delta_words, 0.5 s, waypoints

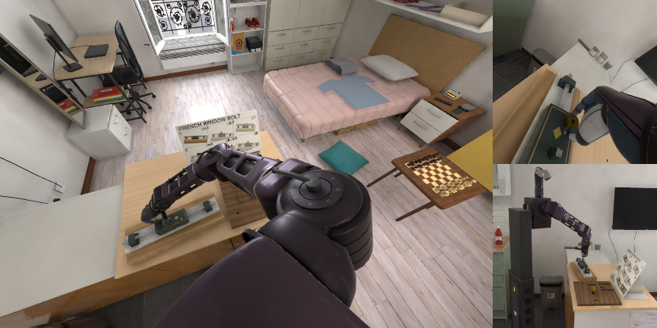R -369 697 198, 1 100 0, -98 1 -22, 9, tips 11 24 104, 13 55 105, 5 37 57, -8 34 51, -17 33 47. Base. Head -48 55. Camera 809, 0 82 57, 100 0 0

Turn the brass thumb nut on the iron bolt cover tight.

R cw 45 close 9t505519494i503480493m500500496r499500497l500500498
